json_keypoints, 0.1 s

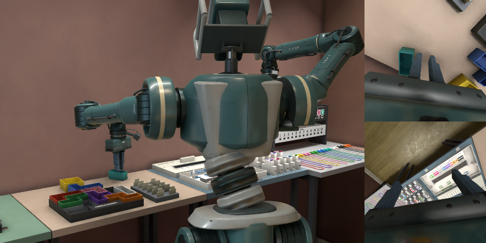R 385 -288 317, 0 0 -100, 0 100 0, 110. L 572 274 67, -1 -1 -100, -70 71 1, 16. Base. Camera -1175 444 516, 96 -24 -15, -24 -97 0
{"right": {"points": [385.0, -287.6, 436.5, 385.0, -352.6, 316.5, 385.1, -222.6, 316.5]}, "left": {"points": [573.8, 275.3, 186.8, 559.4, 287.3, 66.9, 584.8, 261.7, 66.7]}, "base": [0.0, 0.0, 0.000]}

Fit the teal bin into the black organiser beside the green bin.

{"right": {"points": [385.0, -287.6, 436.6, 385.0, -352.6, 316.6, 385.0, -222.6, 316.7]}, "left": {"points": [604.0, 272.7, 185.5, 590.1, 284.8, 65.6, 616.8, 260.6, 65.5]}}
